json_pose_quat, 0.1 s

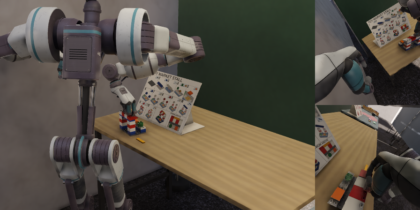R 354 -83 106, 11 -6 -99, -75 -66 -4, 0, tips 25 46 128, 30 61 132, 9 56 78. L 559 315 240, -11 -6 -99, -68 73 3, 23, tips 24 -28 133, 25 -88 135, 8 -55 93. Base. Camera -1552 -538 826, 94 15 -32, 16 -99 0
{"right": {"position": [0.354, -0.083, 0.106], "rotation": [0.006, 0.910, -0.410, 0.064], "gripper": 0.000, "thumb": [0.025, 0.046, 0.128], "index": [0.030, 0.061, 0.132], "middle": [0.009, 0.056, 0.078]}, "left": {"position": [0.559, 0.315, 0.240], "rotation": [0.063, 0.365, -0.929, 0.008], "gripper": 0.023, "thumb": [0.024, -0.028, 0.133], "index": [0.025, -0.088, 0.135], "middle": [0.008, -0.055, 0.093]}, "base": [0.000, 0.000, 0.000]}

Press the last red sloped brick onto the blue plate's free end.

{"right": {"position": [0.352, -0.086, 0.102], "rotation": [0.017, 0.910, -0.409, 0.061], "thumb": [0.025, 0.053, 0.129], "index": [0.030, 0.056, 0.130], "middle": [0.009, 0.055, 0.079]}, "left": {"position": [0.560, 0.315, 0.241], "middle": [0.008, -0.055, 0.092]}}
